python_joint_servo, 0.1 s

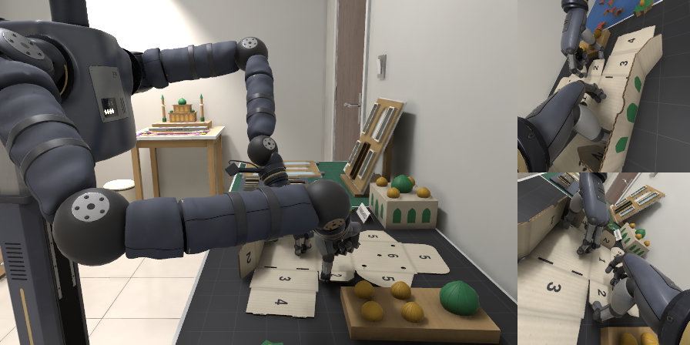R joints 46 32 -48 73 92 -61 -60, 585 -123 27, 5 20 -98, 23 95 20, 43, tips 14 6 116, 15 84 116, 6 43 74, -10 41 66, -22 39 60. L joints 100 13 -139 100 29 -23 92, 500 -7 17, 1 0 -100, -69 72 -1, 71, tips 14 -1 124, 23 -89 125, 6 -87 125, -10 -41 65, -21 -40 58. Torso joints 678. Base. Camera 533 -796 378, -12 96 -24, 99 11 -2
right.servo_j([0.794, 0.559, -0.844, 1.266, 1.607, -1.073, -1.055])
right.gripper.move(0.043)
right.move_thumb(0.014, 0.006, 0.116)
right.move_index(0.015, 0.084, 0.116)
right.move_middle(0.006, 0.043, 0.074)
right.move_ring(-0.010, 0.041, 0.066)
right.move_little(-0.022, 0.039, 0.060)
left.servo_j([1.746, 0.219, -2.434, 1.754, 0.498, -0.402, 1.611])
left.gripper.move(0.071)
left.move_thumb(0.014, -0.001, 0.124)
left.move_index(0.023, -0.089, 0.125)
left.move_middle(0.006, -0.087, 0.125)
left.move_ring(-0.010, -0.041, 0.065)
left.move_little(-0.021, -0.040, 0.058)
torso.move(0.678)
base.move(0.000, 0.000, 0.000)

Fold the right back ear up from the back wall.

right.servo_j([0.813, 0.544, -0.846, 1.268, 1.604, -1.080, -1.030])
right.gripper.move(0.027)
right.move_thumb(0.015, 0.013, 0.114)
left.servo_j([1.704, 0.218, -2.439, 1.724, 0.478, -0.393, 1.606])
left.gripper.move(0.072)
left.move_thumb(0.015, -0.004, 0.125)
left.move_index(0.023, -0.090, 0.126)
left.move_middle(0.006, -0.090, 0.126)
left.move_little(-0.021, -0.040, 0.057)
torso.move(0.676)
